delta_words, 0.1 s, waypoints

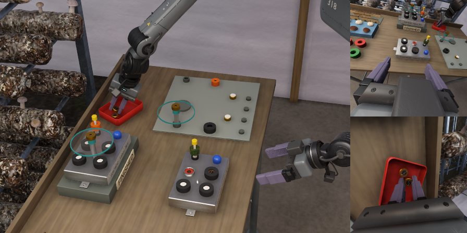R -251 1082 1461, -41 91 10, -89 -42 20, 21. L 195 949 1005, -81 50 30, 35 0 94, 94. Base. Camera 1111, -3 61 79, 100 5 0

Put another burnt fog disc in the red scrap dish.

R left 1 down 3 away 1 tipaway 0 open 8 L up 1 away 1 B500500500
